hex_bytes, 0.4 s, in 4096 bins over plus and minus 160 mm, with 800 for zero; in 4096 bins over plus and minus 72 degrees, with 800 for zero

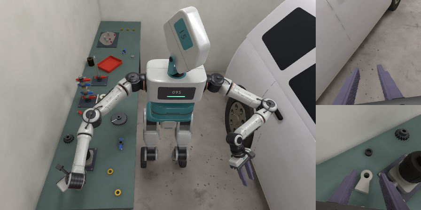R -442 1048 432, -48 77 42, 65 -1 76, 55. L 518 1015 401, 41 76 -49, -77 0 -64, 44. Base. Camera 1129, 3 74 67, 100 -4 0

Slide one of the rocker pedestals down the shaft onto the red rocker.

8037EE8637F4800814916800800800800800800A8C800800800
